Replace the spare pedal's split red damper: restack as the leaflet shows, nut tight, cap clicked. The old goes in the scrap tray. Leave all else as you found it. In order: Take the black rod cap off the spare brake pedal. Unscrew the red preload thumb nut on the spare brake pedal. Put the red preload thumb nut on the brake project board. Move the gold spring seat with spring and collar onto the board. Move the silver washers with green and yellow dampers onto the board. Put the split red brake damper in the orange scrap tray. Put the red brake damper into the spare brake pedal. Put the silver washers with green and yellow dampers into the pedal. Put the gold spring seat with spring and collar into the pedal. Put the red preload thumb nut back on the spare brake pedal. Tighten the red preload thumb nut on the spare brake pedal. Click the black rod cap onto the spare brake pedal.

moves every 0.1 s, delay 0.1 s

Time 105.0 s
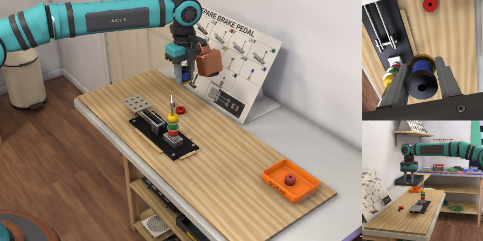C535 R500677556500600500581500558035

R481471451
R481484452
R483497457
R487509468
R492516479
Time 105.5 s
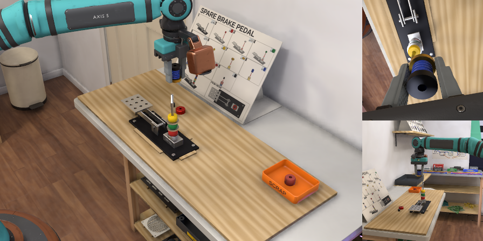C535 R493667538500600501581500558035

R495517489
R497513494
R498508498
R498503499
hold
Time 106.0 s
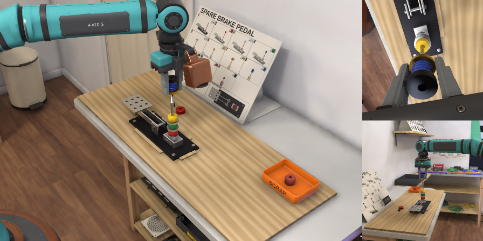C535 R492673533500600500581500558035

hold
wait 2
R499500499
R499502499
R499504499
R499505500
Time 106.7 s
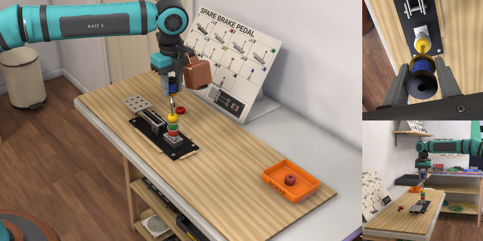C535 R492674533500600500581500558035

R498506500
R498506500
R498506500
R499506500
R499506500
